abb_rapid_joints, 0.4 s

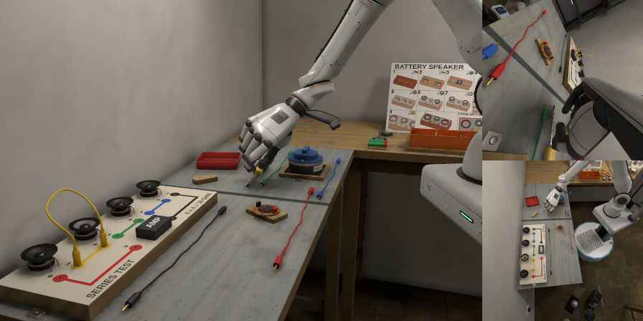R joints 49 31 113 -88 -55 23, 559 -322 843, 42 -26 -87, 63 78 7, 11, tips 24 44 155, 25 91 157, 9 61 105, -14 57 94, -30 56 84. Torso joints 504. Base. Camera 641 865 1232, -4 -96 -29, -100 4 -2
MoveAbsJ [49.2,30.7,113.0,-88.5,-54.7,23.4], vmax, fine, tool0;
g_MoveTo 11.0;
Set_thumb [24.4,43.7,155.0];
Set_index [24.8,90.6,157.1];
Set_middle [9.1,61.4,105.0];
Set_ring [-14.1,57.0,94.0];
Set_little [-30.2,55.6,84.2];
Set_torso [504.2];
Set_base [0.0,0.0,0.0];

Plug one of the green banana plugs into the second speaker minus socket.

MoveAbsJ [48.8,31.6,113.0,-87.6,-54.2,22.2], vmax, fine, tool0;
g_MoveTo 6.1;
Set_thumb [24.4,47.7,155.0];
Set_index [24.8,85.6,157.1];
Set_middle [9.1,61.5,105.2];
Set_ring [-14.1,56.9,94.1];
Set_little [-29.8,55.7,83.6];
